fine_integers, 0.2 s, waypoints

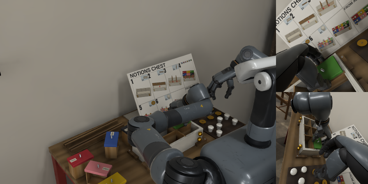R 496 -351 209, 0 2 -100, 48 88 2, 43, tips 17 17 124, 26 77 125, 6 77 124, -13 40 67. L 571 -187 98, 1 1 -100, -100 -9 -1, 55, tips 16 -10 124, 27 -81 124, 6 -82 124, -14 -43 58. Base. Camera -333 623 936, 73 -47 -50, -54 -84 0
49604,-35121,20864,-7723,-30380,-306,4304,1702,1703,12352,2624,7651,12461,560,7662,12449,-1311,4031,6689,57140,-18726,9757,-23034,21148,-37,5516,1566,-991,12363,2669,-8121,12444,560,-8192,12442,-1350,-4253,5775,0,0,0

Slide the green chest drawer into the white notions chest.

49598,-35127,20884,-7724,-30383,-301,4347,1660,1647,12345,2616,7673,12463,560,7637,12452,-1312,4030,6632,57187,-17996,12273,-23026,21155,-41,6112,1566,-638,12363,2719,-8577,12444,560,-8641,12443,-1345,-4205,5920,3,0,1
